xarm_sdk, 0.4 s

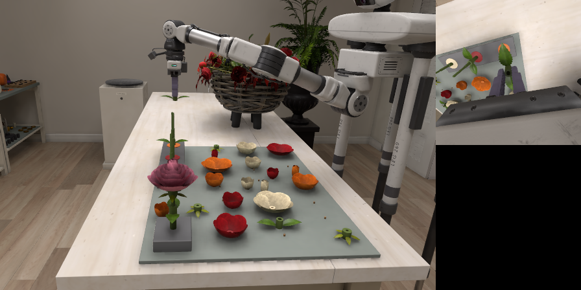R 836 -233 1145, 0 0 -100, -22 -98 0, 16. Base. Camera 1053 999 1381, -29 -90 -33, -96 29 4
arm.set_servo_cartesian([835.8, -233.2, 1144.6, 179.9, 0.0, -12.7])
arm.set_gripper_position(122)
base.move(0.0, 0.0, 0.0)

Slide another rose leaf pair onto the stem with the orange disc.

arm.set_servo_cartesian([841.4, -242.7, 1129.1, 179.8, 0.0, -11.5])
arm.set_gripper_position(120)
base.move(0.0, 0.1, 0.0)
